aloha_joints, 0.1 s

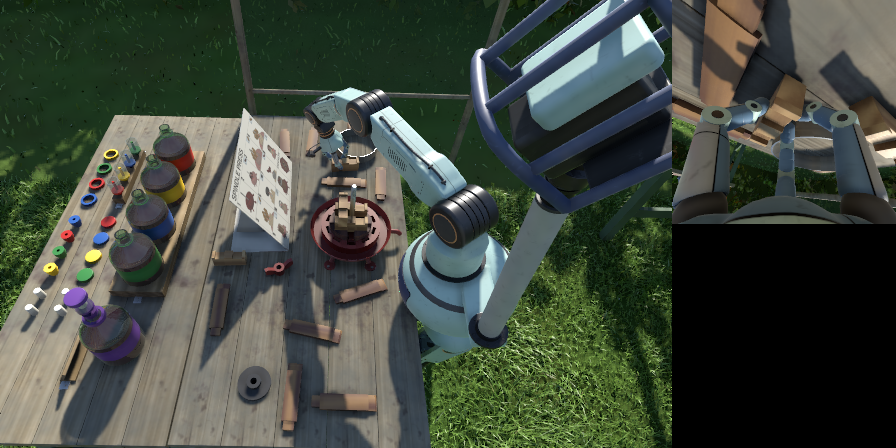R joints 55 72 54 -13 61 36, 271 -557 36, -33 -3 -94, 10 -100 -1, 25, tips 0 -27 147, 13 12 143, -12 12 143. Torso joints 300. Base. Camera 290 618 1165, -1 -61 -79, -100 -2 3
[0.964, 1.258, 0.940, -0.230, 1.063, 0.634, 0.18, 0.000, -0.027, 0.147, 0.013, 0.012, 0.143, -0.012, 0.012, 0.143, 0.300, 0.000, 0.000, 0.000]

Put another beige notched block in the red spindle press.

[0.962, 1.217, 0.984, -0.233, 1.078, 0.679, 0.07, 0.000, -0.013, 0.142, 0.010, 0.005, 0.140, -0.008, 0.004, 0.141, 0.300, 0.000, 0.000, 0.000]
